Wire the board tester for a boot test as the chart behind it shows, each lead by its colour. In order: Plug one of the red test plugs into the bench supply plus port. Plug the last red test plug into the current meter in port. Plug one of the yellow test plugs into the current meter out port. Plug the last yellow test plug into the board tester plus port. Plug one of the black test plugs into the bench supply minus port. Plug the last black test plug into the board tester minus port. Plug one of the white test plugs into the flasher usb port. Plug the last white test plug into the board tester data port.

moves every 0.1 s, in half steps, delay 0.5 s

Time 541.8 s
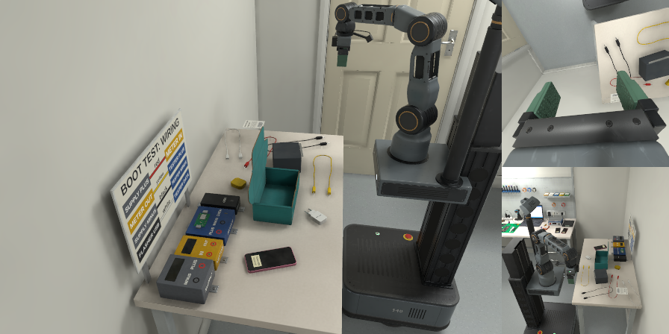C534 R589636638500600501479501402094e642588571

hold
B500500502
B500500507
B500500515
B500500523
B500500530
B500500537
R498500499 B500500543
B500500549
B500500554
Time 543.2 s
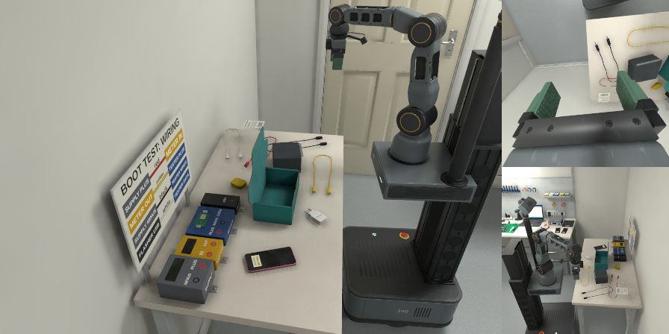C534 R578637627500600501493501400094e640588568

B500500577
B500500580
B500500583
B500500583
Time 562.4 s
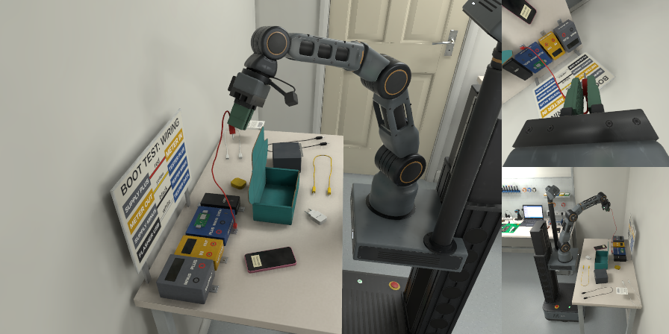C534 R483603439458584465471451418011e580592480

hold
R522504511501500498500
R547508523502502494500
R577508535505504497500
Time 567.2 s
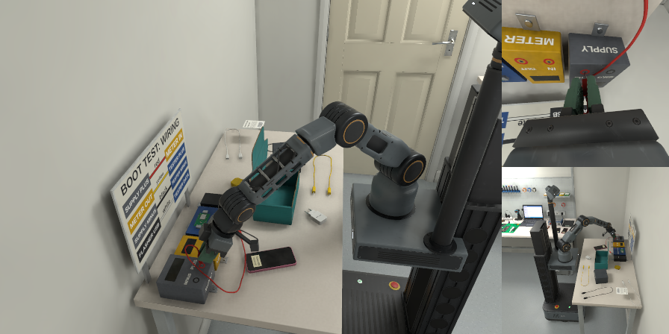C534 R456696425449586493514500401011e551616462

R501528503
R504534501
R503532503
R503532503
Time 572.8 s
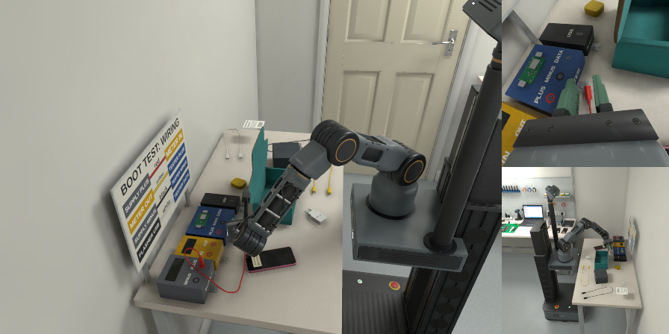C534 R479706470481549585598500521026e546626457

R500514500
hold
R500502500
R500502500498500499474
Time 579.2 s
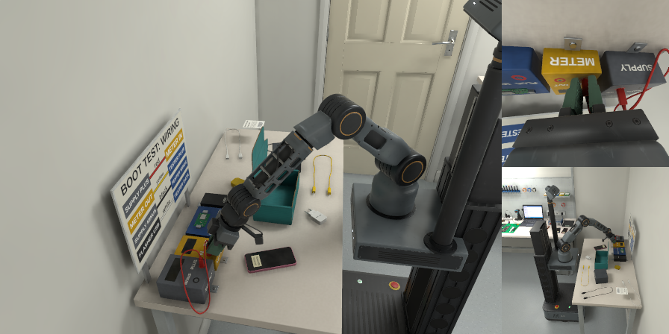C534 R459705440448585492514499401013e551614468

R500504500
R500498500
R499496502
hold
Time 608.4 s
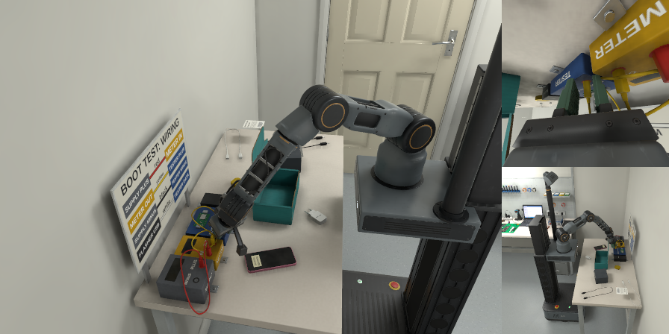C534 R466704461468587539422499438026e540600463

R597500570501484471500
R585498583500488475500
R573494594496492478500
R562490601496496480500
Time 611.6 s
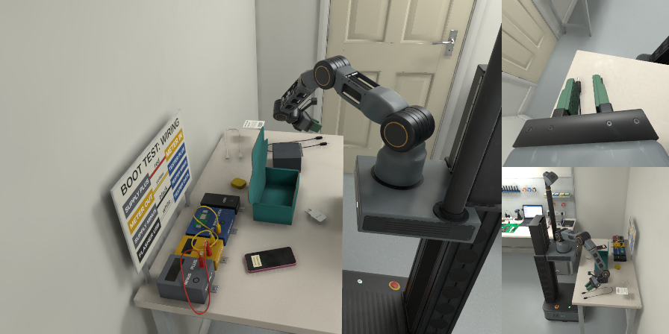C534 R565701613583552520522502403026e561621552

hold
R500516506499504504500
R503530509498506506500
R504534508499504504500
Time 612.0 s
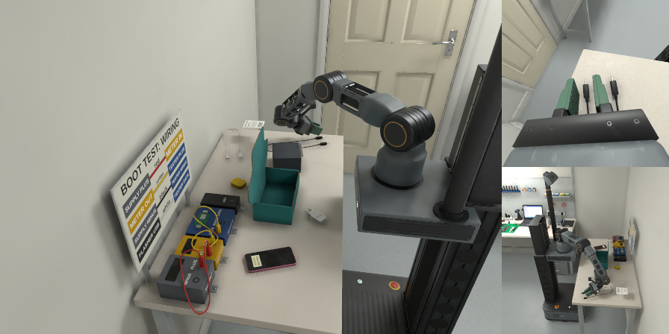C534 R567707617585549520522500403026e561628553

R501526503
R498518499
R498514499
R500508500
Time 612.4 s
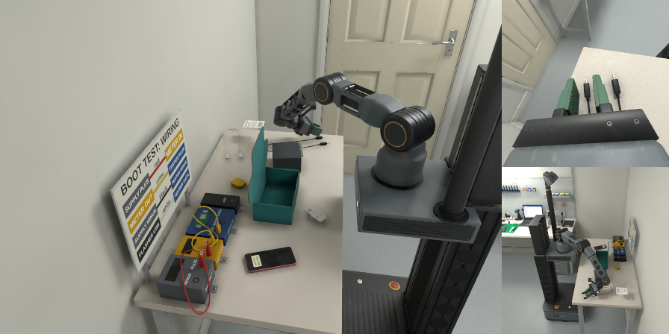C534 R567710618584551517520500402026e562632554

hold
hold
R500500500500500500474
hold
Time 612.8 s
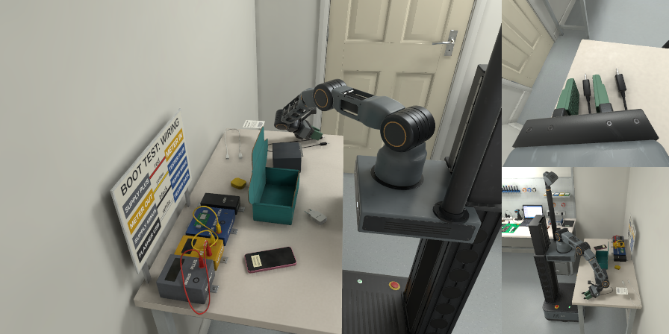C534 R567715619584551517520500402026e562637554

hold
hold
hold
hold
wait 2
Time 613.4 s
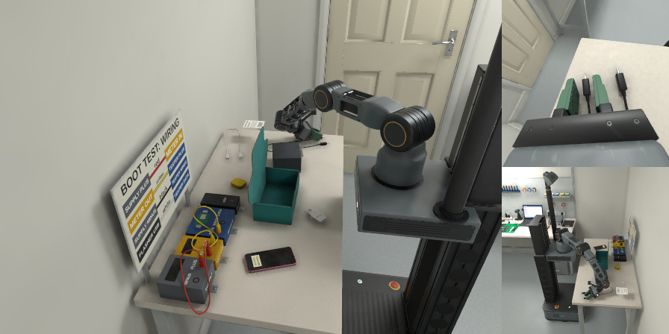C534 R568715619584551517520500402024e562637554

R498476499
R497448497
R495416494501498503500
R496396492
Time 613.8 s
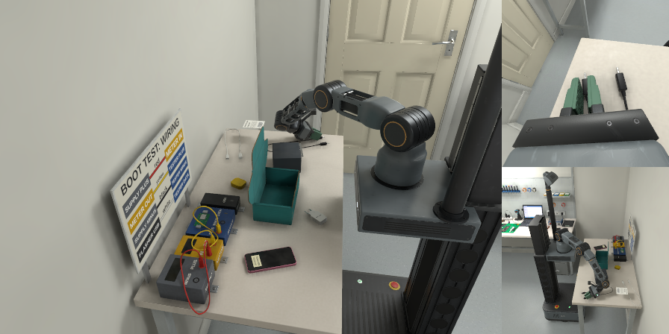C534 R567715619584551517520500402011e562637554

R496386492503500503500
R499386489505500504500
R502386488507500504500
R502386488509500505500
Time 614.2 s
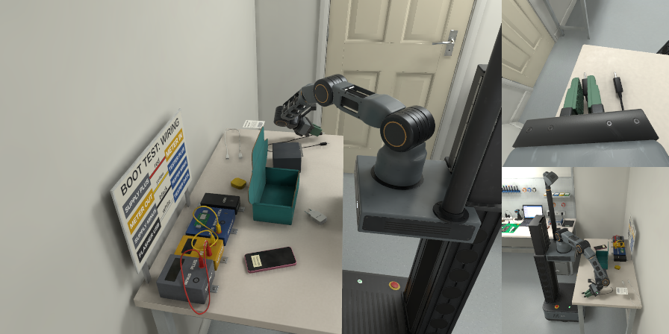C534 R567705618584552518521501402011e562626553

R502388486511500506500
R505388485512498508500
R505388485512498508500
R503386482514500509500
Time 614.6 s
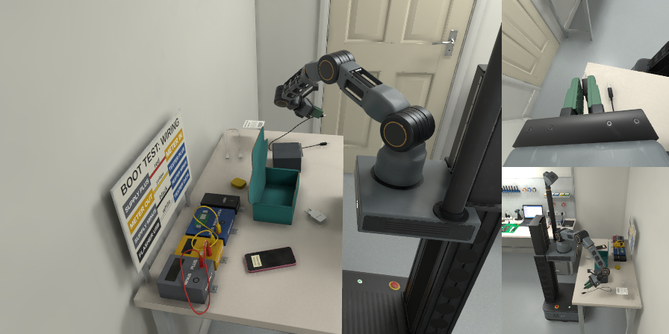C534 R566680616582554521521505402011e565604548

R502388480515500511500
R503390476515498511500
R503392471517496512500
R498392468517496512500
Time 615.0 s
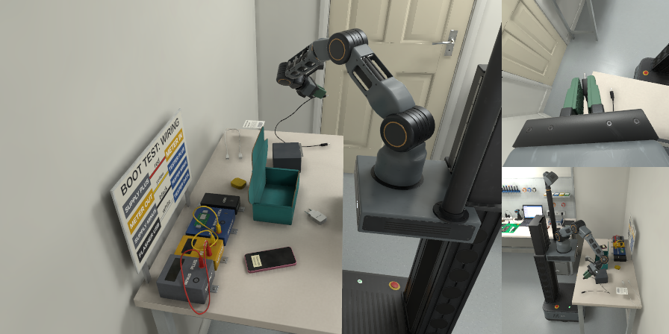C534 R567655613578556527522515404011e571586538

R496396461517494512500
R492400453517492514500
R486410439515488513500
R481422427513488512500
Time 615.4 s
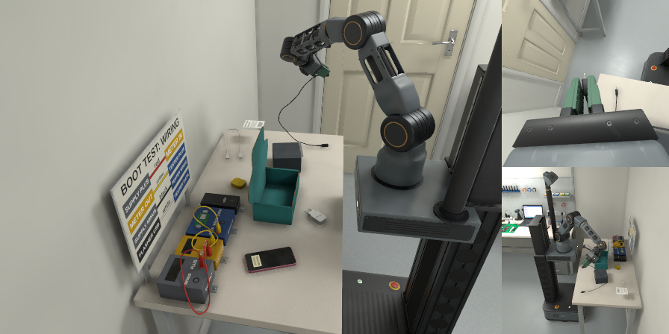C534 R568631608573559535522529407011e578572526

R477442413511494518500
R474460402508498521500
R472476395504500522500
R472488390501500523500
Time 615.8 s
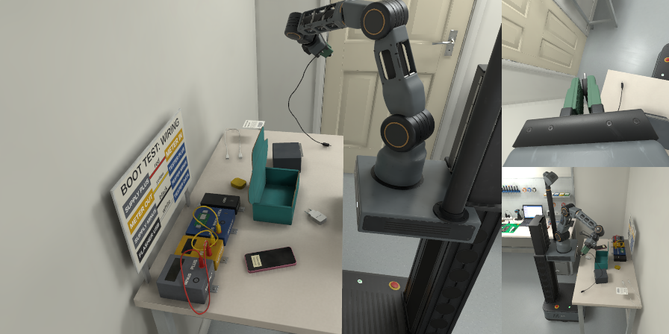C534 R565609597564561547524542413011e587562510

R472496390499500523500
R470502390497498522500
R468504389495496522500
R468504389493494521500
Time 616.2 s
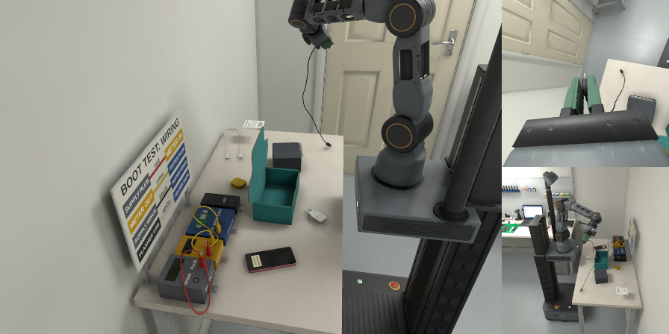C534 R560599577552566554520552417011e598558495

R468506389491494520500
R468506389491494520500
R468506387490492518500
R468506387488490517500
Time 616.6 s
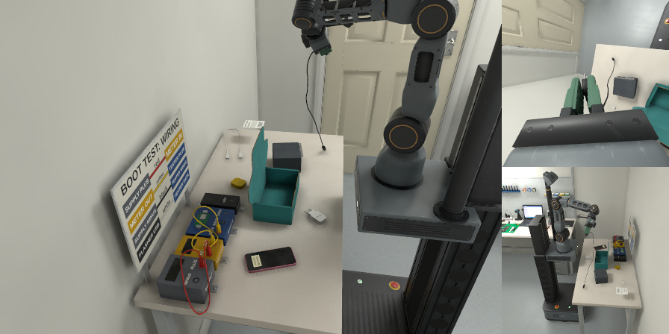C534 R553598553539574555513554417011e609557487

R468506387486490517500
R469506385485488514500
R471504386486488510500
R473504385486488510500
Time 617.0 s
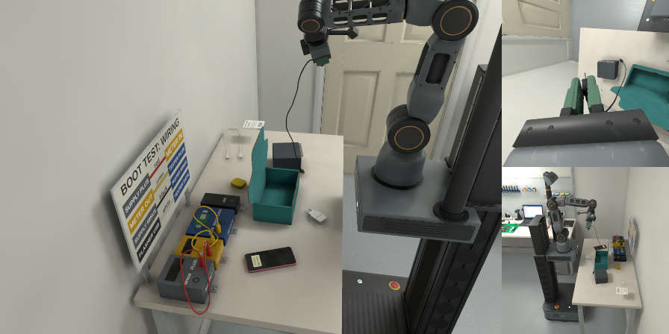C534 R547599528525581553510552415011e618558486

R474506383486488510500
R478506384484488510500
R482506383484486510500
R487508383487486508500
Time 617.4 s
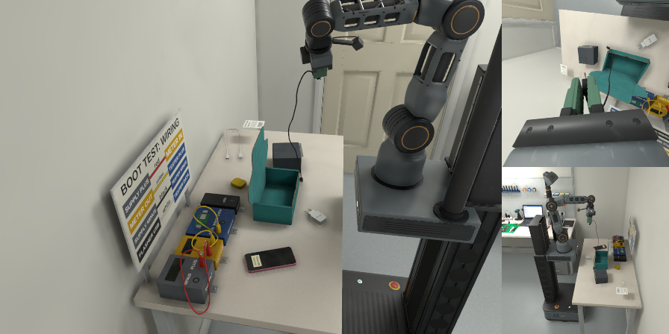C534 R540600504511588547512545412011e619558490

R491510382487486508500
R495512383485484508500
R498514399487486507500
R499516416490490505500
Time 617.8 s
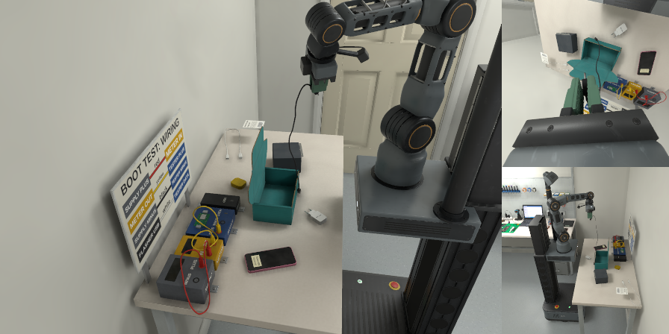C534 R536601478500592538518537409011e614558492

R497518436492492504500
R497516455
R498508479498498499500
hold
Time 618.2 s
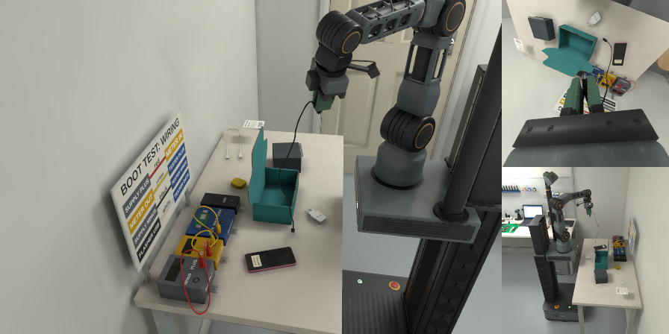C534 R535603455491595529526531408011e608557491

hold
R500500500
hold
R505500497500498500500
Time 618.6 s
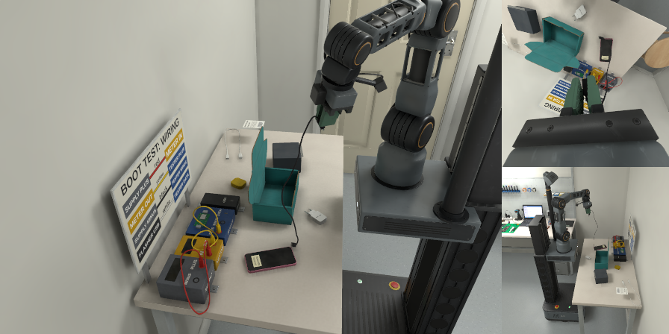C534 R535606444488596526529528408011e605557488

R523500493500492500500
R546502481497484503500
R563510459493474508500
R563522440491468510500
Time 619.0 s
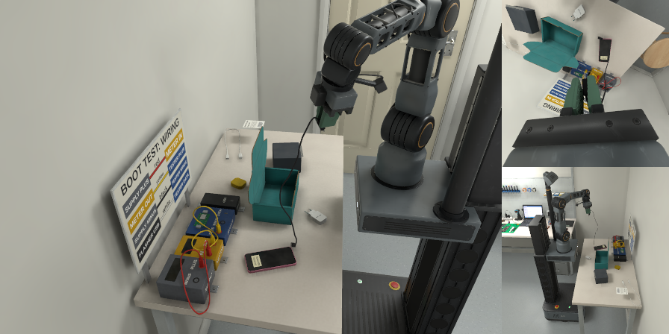C534 R535606444488596526529528408011e605557488

R535542427493476508500
R499560424494486506500
R465570432494498506500
R444572445492506506500
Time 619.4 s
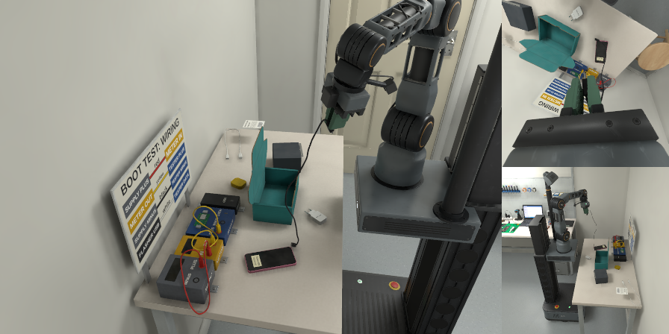C534 R544607439482596522539527412011e609557492

R430572457489512507500
R420570467489514509500
R416566474487514508500
R412564479486516510500
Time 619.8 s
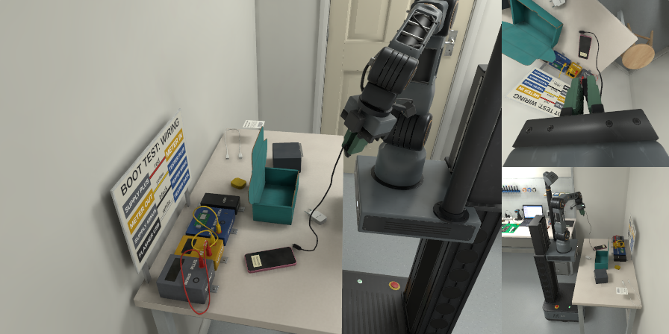C534 R546618424475596515547526416011e605557487

R409562482486516510500
R409560484484514510500
R406558487484512510500
R404556491486512510500
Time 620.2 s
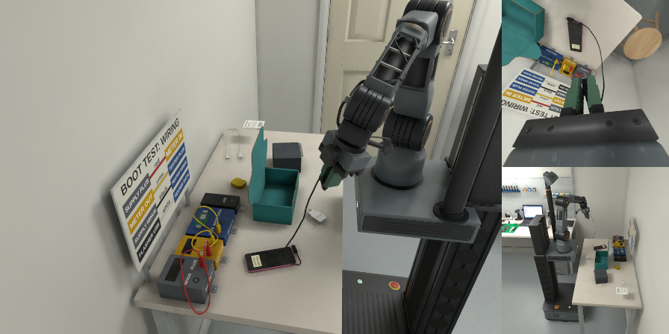C534 R530633416471595510538521410011e595559475

R403556495488512511500
R403554497489510509500
R400552498489508509500
R399550500488508511500
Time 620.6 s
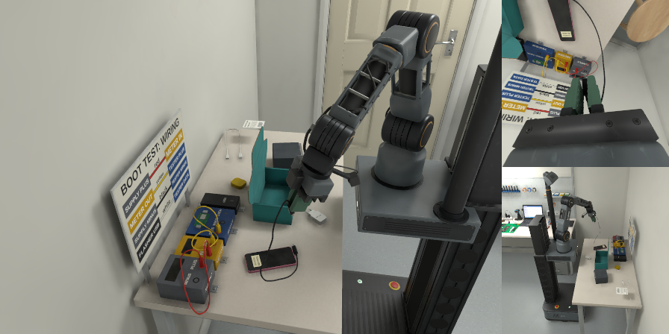C534 R511646413465594503528514405011e583564466

R401550502490508512500
R400554504491506510500
R402558505491506510500
R408564507493504510500
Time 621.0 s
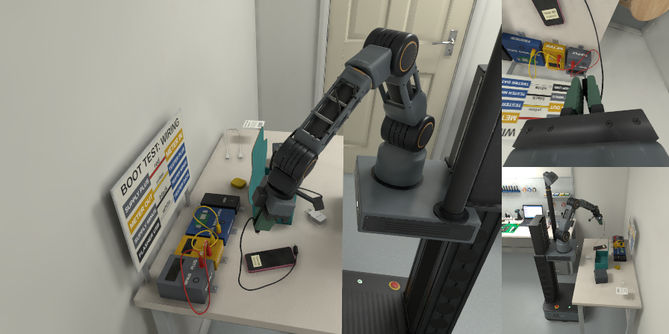C534 R490658411460592498520507402011e569573459

R422574507495502509500
R435580507
R454578506
R470570507
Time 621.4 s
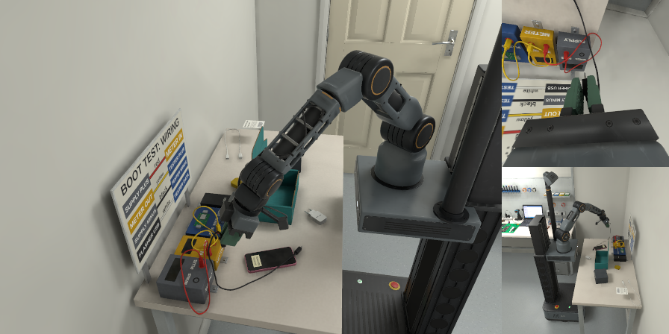C534 R469669411453588494515501401011e556585455

R484552505
R492536504500502500500
R497518503
hold
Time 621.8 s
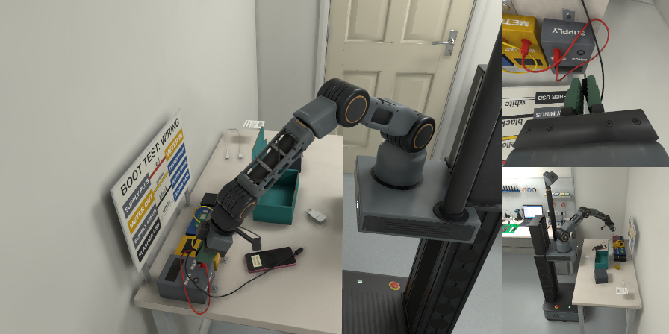C534 R457683412450586493514500401011e547597453

hold
hold
R500504500
R500508500499500497500
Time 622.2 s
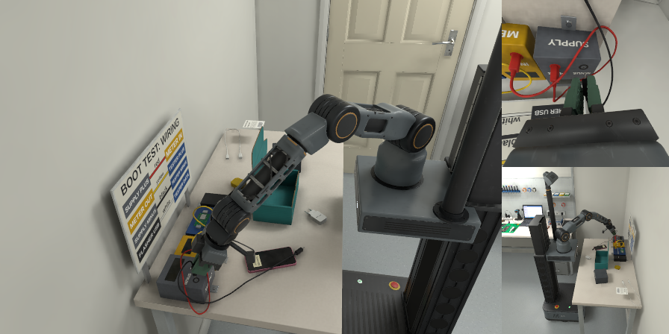C534 R454694413450586493513500401011e542607452

R500510500
R500508500500500500500
R500506500
R500508500
R500512500
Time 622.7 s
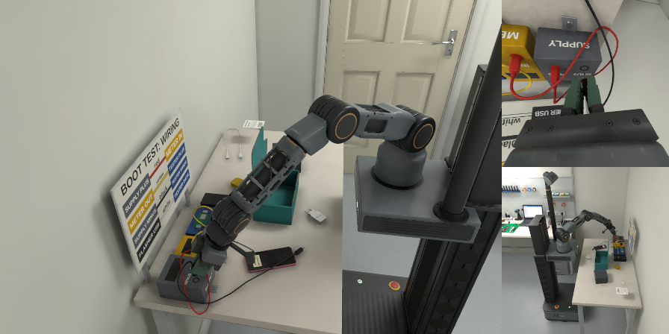C534 R454694413450586493513500401011e542607452

R500516500
R500518500
R500522500
R502526501
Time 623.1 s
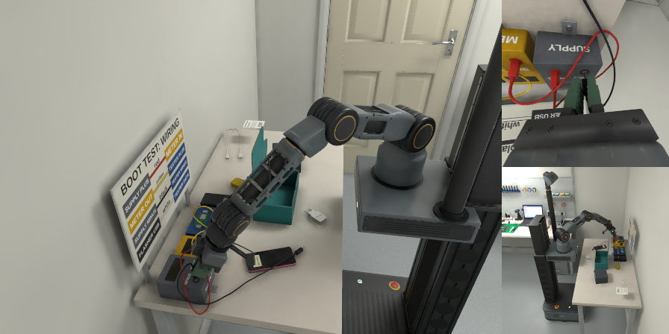C534 R454696413451587493513499401011e542609452

R504530501
R504534501
R505536504
R505538504
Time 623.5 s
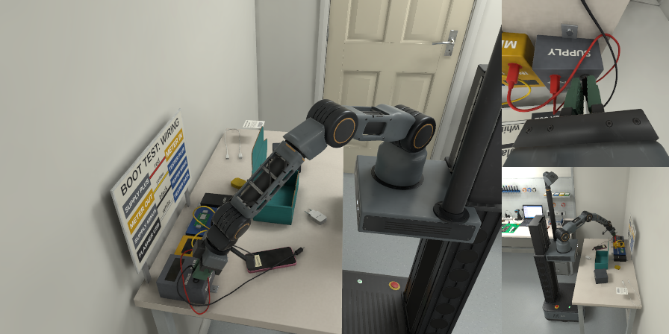C534 R454698413450586493513499401011e541610452

R503536503
R503524503
R501512503
R500504500
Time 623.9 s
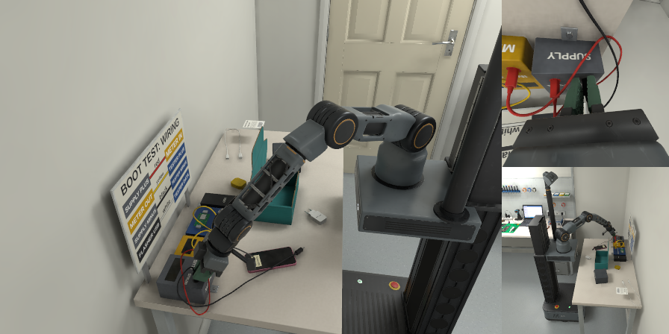C534 R454700413448585492514499401011e541610451

R500498500
R500496500
hold
hold
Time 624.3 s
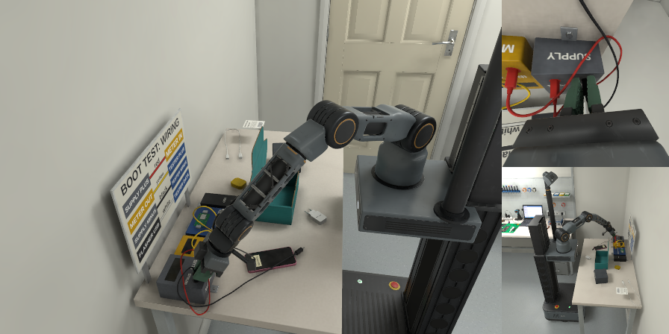C534 R454700413448585492514499401011e541610451

R500496500500500500515
hold
hold
hold
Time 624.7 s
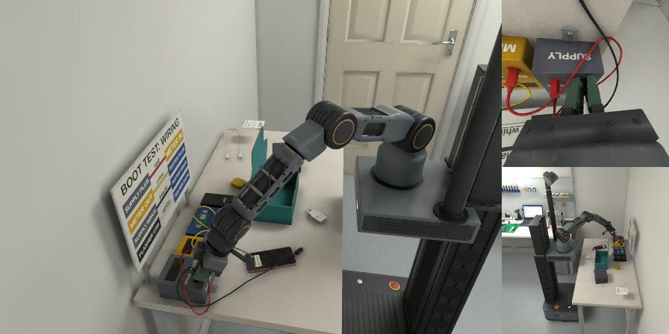C534 R454700413451587493514499401011e541610452

hold
hold
hold
hold
hold
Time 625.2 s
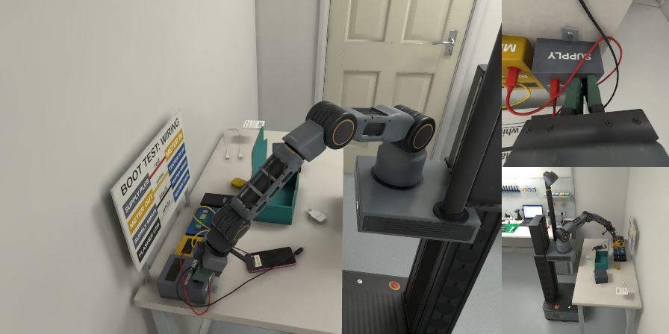C534 R454699413451587493514499401020e541610452

hold
R511480504
R527460506503498497500
R555446511511494487500
R583450518521490473500
R600468523527486462500
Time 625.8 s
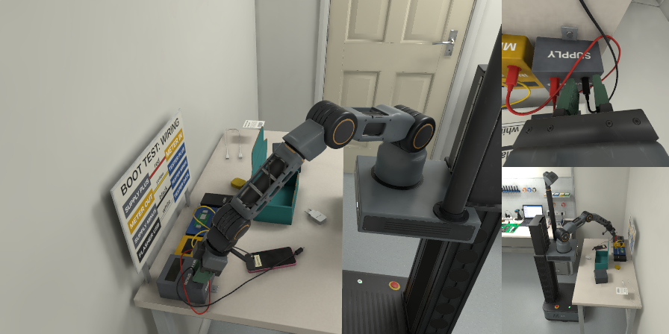C534 R454699413451587493514499401026e541610452

R602490528529484455500
R599506533528482450500
R591510537524482449500
R587508544523482446500
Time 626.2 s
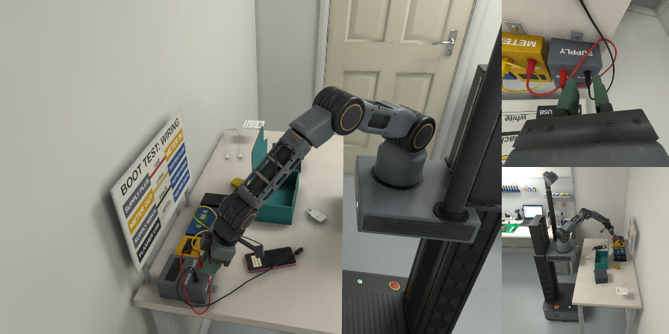C534 R465689415460591498518506402026e547598453

R582506551523484446500
R577510554523484446500
R576512553523484448500
R577516549523482448500
